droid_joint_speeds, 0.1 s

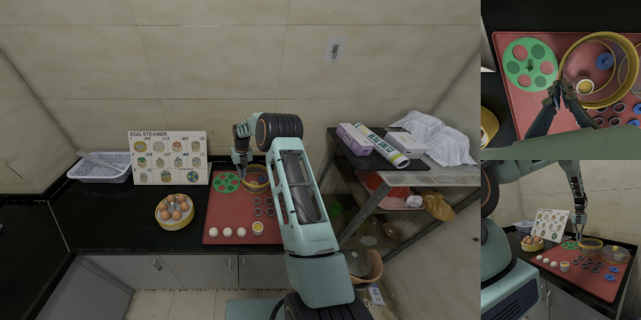R joints -5 61 9 65 -11 55 1, 654 111 84, 0 -1 -100, 25 -97 1, 4. Torso joints 385. Base. Camera 4 133 764, 75 -2 -66, -2 -100 0

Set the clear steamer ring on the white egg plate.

[0.00, -0.03, 0.00, 0.01, 0.00, 0.02, 0.00, 1.00, 0.000, 0.000, 0.000, 0.00]
